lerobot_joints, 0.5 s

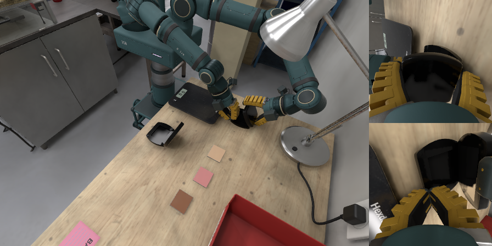R joints -52 98 33 48 -47 29 84, 307 549 24, -1 59 -81, 0 81 59, 0. L joints 104 73 81 70 -49 103 -33, 267 609 48, 0 -72 -69, 0 69 -72, 72. Torso joints 186. Camera 810 615 560, -54 -30 -79, -52 85 3
{"right_j1.pos": -51.6, "right_j2.pos": 98.0, "right_j3.pos": 32.8, "right_j4.pos": 48.0, "right_j5.pos": -47.1, "right_j6.pos": 28.7, "right_j7.pos": 84.1, "right_grip.pos": 0, "left_j1.pos": 103.8, "left_j2.pos": 72.6, "left_j3.pos": 81.0, "left_j4.pos": 70.4, "left_j5.pos": -48.7, "left_j6.pos": 102.5, "left_j7.pos": -33.2, "left_grip.pos": 82, "t1.pos": 186.1}

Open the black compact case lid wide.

{"right_j1.pos": -51.8, "right_j2.pos": 98.2, "right_j3.pos": 32.7, "right_j4.pos": 47.6, "right_j5.pos": -47.0, "right_j6.pos": 28.8, "right_j7.pos": 84.3, "right_grip.pos": 0, "left_j1.pos": 103.7, "left_j2.pos": 73.0, "left_j3.pos": 80.9, "left_j4.pos": 70.1, "left_j5.pos": -48.4, "left_j6.pos": 102.8, "left_j7.pos": -33.4, "left_grip.pos": 94, "t1.pos": 186.0}
